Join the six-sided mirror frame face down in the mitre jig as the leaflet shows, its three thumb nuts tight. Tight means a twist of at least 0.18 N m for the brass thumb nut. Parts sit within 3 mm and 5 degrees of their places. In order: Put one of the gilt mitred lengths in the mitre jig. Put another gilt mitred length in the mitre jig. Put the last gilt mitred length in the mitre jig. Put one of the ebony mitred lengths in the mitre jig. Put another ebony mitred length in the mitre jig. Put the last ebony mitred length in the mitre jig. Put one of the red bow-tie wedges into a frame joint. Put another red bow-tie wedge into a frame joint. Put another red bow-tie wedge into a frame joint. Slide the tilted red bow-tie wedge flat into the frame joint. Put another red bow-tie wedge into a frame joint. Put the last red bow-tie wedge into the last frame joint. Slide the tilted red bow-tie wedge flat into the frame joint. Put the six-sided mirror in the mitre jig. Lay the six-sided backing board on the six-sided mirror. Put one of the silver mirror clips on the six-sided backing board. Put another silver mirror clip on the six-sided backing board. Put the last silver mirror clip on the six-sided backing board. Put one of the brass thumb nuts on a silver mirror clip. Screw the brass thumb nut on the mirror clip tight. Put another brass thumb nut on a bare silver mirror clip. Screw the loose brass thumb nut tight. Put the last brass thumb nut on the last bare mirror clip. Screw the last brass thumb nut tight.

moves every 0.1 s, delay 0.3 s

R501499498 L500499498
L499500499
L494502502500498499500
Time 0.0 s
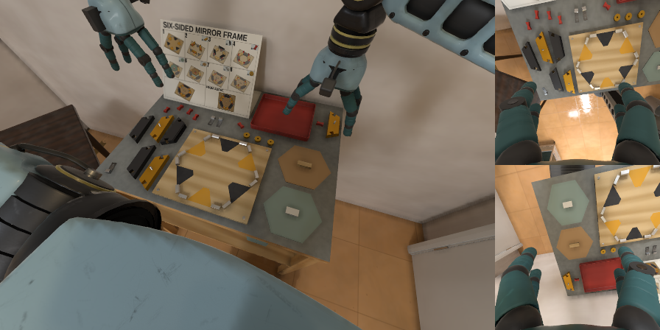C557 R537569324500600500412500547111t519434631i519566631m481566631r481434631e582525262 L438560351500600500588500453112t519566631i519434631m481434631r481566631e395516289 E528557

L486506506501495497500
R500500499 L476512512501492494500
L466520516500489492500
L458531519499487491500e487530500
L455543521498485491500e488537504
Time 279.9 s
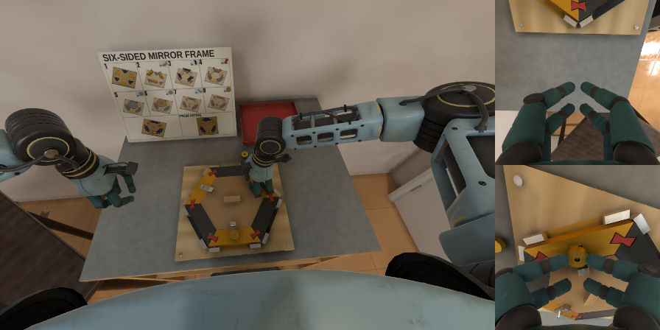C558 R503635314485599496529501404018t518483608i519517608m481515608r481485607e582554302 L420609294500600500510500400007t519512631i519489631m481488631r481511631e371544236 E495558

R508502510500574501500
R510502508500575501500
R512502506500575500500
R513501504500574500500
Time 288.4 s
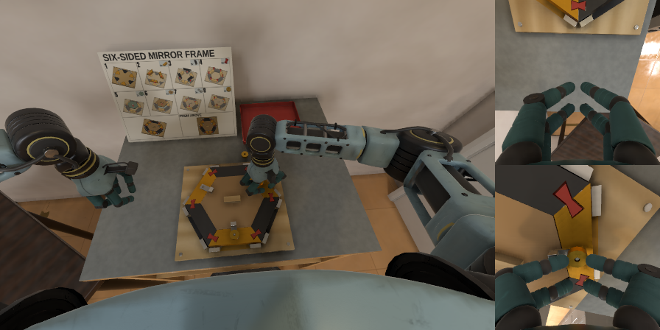C558 R511635311506599486591500540018t518483608i519517608m481515607r481486607e581573298 L420609294500600500510500400007t519512631i519489631m481488631r481511631e371544236 E495558

R502498498500500500500
R504497499500486500500
R506497501500471500500
R508497503500453500500m500502501r500497501
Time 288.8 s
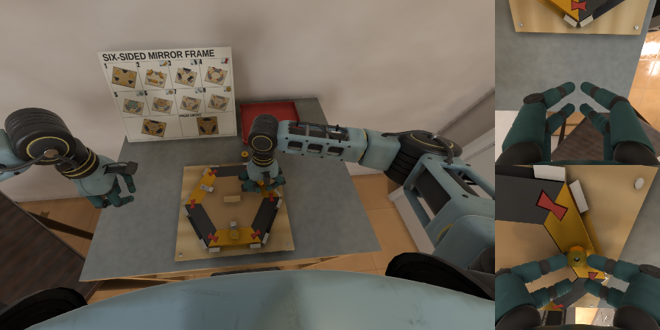C558 R510635310503599485598500519022t518480608i519519608m481516607r481485607e581575296 L420609294500600500510500400007t519512631i519489631m481488631r481511631e371544236 E495558

R509498505500440499500i500500501m500502501r500496501e494487508
R509499507500432499500t500500501i500501501m500503502e494485508
R508500509500429499500r500497501e495486507
R505500510500428500500e497486506
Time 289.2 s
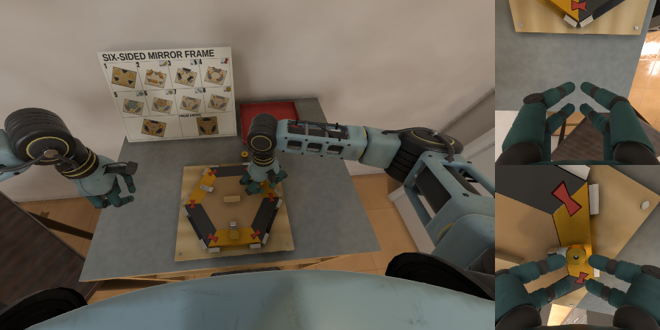C558 R512634311508599487584500554024t518479608i519520608m481518607r481483608e581573297 L420609294500600500510500400007t519512631i519489631m481488631r481511631e371544236 E495558

R503499511500428500500e499486505
R500499511500427500500e500485505
R498499511500427500500e501486504
R496500510500428500500e502487503
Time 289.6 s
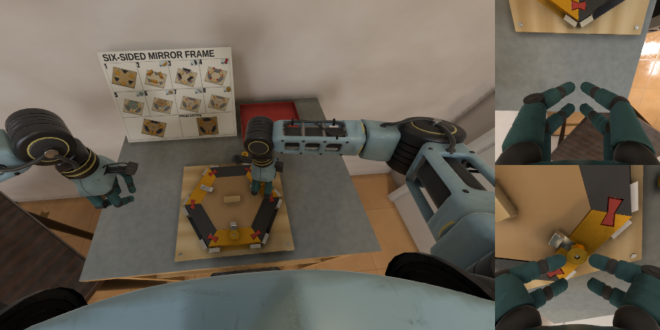C558 R514634315515599498516500599025t518479609i519521609m481521609r481479609e580569299 L420609294500600500510500400007t519512631i519489631m481488631r481511631e371544236 E495558

R494499508500428500500e503488502
R492499506500428500500e505488501
R490499504500428500500e504488501
R489499502500428500500e506489500
